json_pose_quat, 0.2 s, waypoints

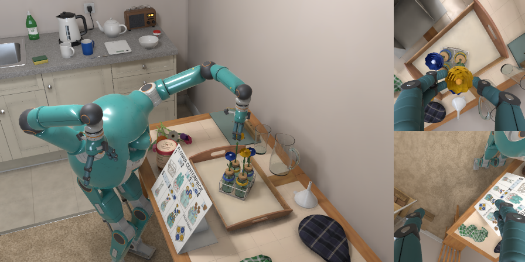R 283 -428 505, 0 0 -100, 0 100 0, 126, tips 0 -75 146, 12 74 147, -12 74 147. L 557 243 317, 0 -2 -100, -12 99 -2, 42, tips 0 30 145, 12 -29 146, -12 -29 146. Base. Camera 1044 -1218 1454, -35 72 -59, 89 46 2
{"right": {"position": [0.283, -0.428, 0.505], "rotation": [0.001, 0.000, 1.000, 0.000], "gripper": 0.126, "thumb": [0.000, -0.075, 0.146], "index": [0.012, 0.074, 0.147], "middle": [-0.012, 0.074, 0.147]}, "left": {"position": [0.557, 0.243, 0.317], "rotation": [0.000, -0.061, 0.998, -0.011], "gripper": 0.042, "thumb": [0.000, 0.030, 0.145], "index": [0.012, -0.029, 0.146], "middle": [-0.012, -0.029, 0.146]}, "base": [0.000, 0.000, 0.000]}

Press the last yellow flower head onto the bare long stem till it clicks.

{"left": {"position": [0.553, 0.243, 0.306], "rotation": [-0.001, -0.061, 0.998, -0.012], "gripper": 0.027, "thumb": [0.000, 0.006, 0.137], "index": [0.012, -0.009, 0.140], "middle": [-0.012, -0.009, 0.141]}}
